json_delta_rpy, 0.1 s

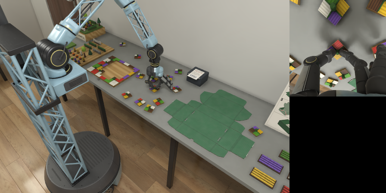R 585 -262 37, -1 0 -100, 65 -76 -1, 9, tips 0 -18 176, 30 118 163, 0 14 178, -30 118 162. Base. Camera -286 -1078 999, 51 54 -66, 71 -70 -2

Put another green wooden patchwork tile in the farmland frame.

{"arm": {"position": {"x": -1.9, "y": 7.9, "z": 9.2}, "rotation": {"roll": 0.0, "pitch": 0.0, "yaw": -1.5}, "grip": 0.00, "index": {"index_x": 0.0, "index_y": -2.9, "index_z": 2.2}, "ring": {"ring_x": 0.0, "ring_y": -2.3, "ring_z": 1.9}}}
